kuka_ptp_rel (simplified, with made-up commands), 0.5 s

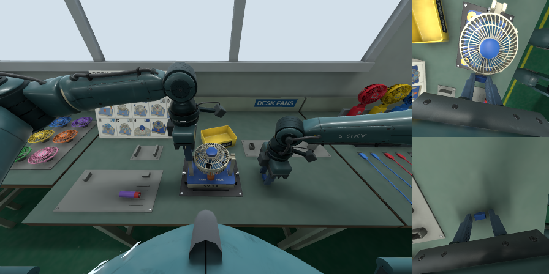R joints 105 51 -121 120 -91 69 -24, 384 -213 18, 0 0 -100, -100 0 0, 38. L joints 97 25 -86 109 97 -94 -6, 386 49 141, 1 0 -100, -100 1 -1, 23. Torso joints 294. Base. Head 0 42. Camera 113 0 449, 74 0 -67, 0 -100 0

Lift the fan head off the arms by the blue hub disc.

R: PTP_REL {A1 6.79, A2 -3.08, A3 3.53, A4 0.65, A5 8.54, A6 4.84, A7 1.53}
R: GRIP(45.7)
L: PTP_REL {A1 2.09, A2 1.84, A3 0.12, A4 -0.87, A5 2.07, A6 -0.69, A7 -2.50}
L: GRIP(11.5)
SET_torso({t1 -1.7})
